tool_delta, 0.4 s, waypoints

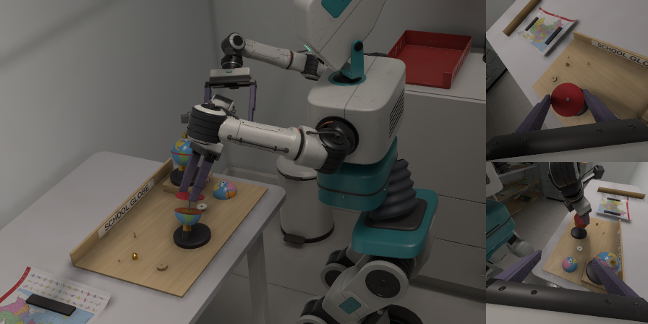R -129 1043 1965, -10 65 -75, -98 7 19, 128. L -245 1116 1682, -42 80 -43, -40 26 88, 82. Base. Camera 2018, -4 52 85, 100 8 0

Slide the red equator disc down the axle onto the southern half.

R500500500 L497500509500500500490 B500500500
